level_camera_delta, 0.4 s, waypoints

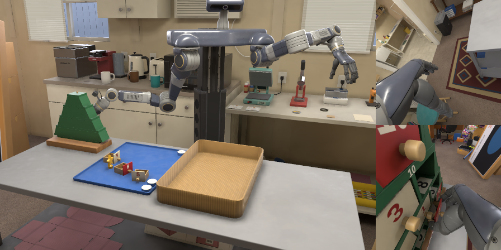R -552 564 1629, -20 81 -54, -94 1 35, 31, tips 15 15 124, 14 77 125, 6 45 63, -10 43 56, -22 41 51. L 736 293 1588, 0 100 0, -32 0 95, 96, tips 15 12 123, 21 -106 124, 4 -106 125, -13 -107 122, -28 -104 102. Base. Camera 629, 0 32 95, 100 0 0

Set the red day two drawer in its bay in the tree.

R500500500500500500505t501496500i500504500m500499501r500499500l500500500 L500500500500500500500 B500500500
